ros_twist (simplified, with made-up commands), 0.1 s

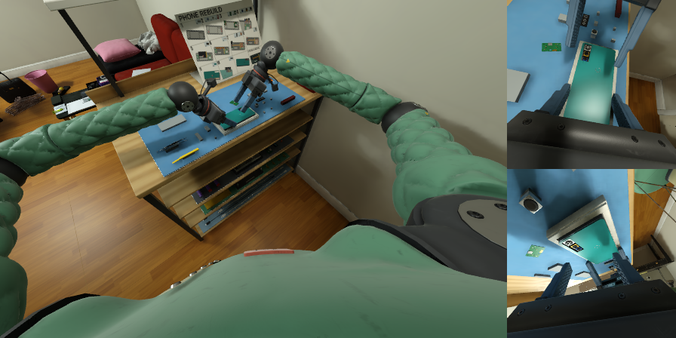R 739 -111 68, -18 65 -74, -98 -16 10, 75. L 698 -49 39, 28 -61 -74, -91 -41 0, 75. Base. Camera 130 -18 505, 54 -13 -83, -24 -97 0

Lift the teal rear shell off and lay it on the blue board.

right_twist: {linear: {x: -0.039, y: 0.051, z: 0.008}, angular: {x: 0.36, y: -0.15, z: 0.54}}
right_gripper: {position: 0.075}
left_twist: {linear: {x: 0.000, y: 0.000, z: 0.000}, angular: {x: 0.00, y: 0.00, z: 0.00}}
left_gripper: {position: 0.070}
cmd_vel: {linear: {x: 0.000, y: 0.000}, angular: {z: 0.00}}
